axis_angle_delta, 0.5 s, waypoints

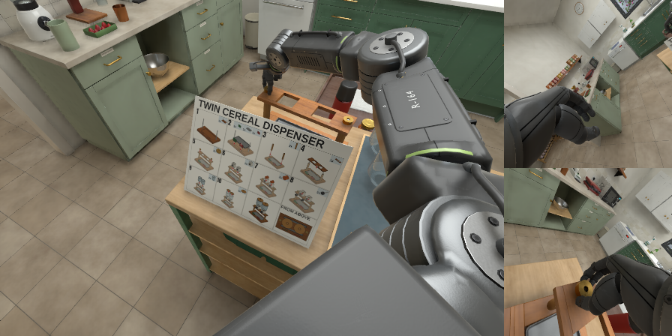R 671 -461 182, 0 0 -100, 90 -44 0, 21, tips 13 22 104, 22 56 105, 5 56 105, -9 36 47, -18 35 43. L 572 329 455, 36 -11 -93, -79 50 -36, 16, tips 13 -25 105, 20 -53 105, 5 -54 106, -8 -34 55, -18 -33 50. Base. Head -33 52. Camera 118 -41 635, 52 -33 -79, -54 -84 0

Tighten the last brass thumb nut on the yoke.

right position: 0.0 0.0 0.0; rotation: 0.00 0.00 -1.00 22.4; gripper: 0.6; thumb: 0.6 3.4 -1.6; index: -0.5 -2.1 -0.8; middle: -0.1 -1.6 -0.7; ring: 0.0 0.0 0.0; little: 0.0 0.0 0.0
left position: 0.0 0.0 0.0; gripper: 1.7; thumb: 0.0 0.0 0.0; index: 0.0 0.0 0.0; middle: 0.0 0.0 0.0; ring: 0.0 0.0 0.0; little: 0.0 0.1 -0.1
base: 0.0 0.0 0.0
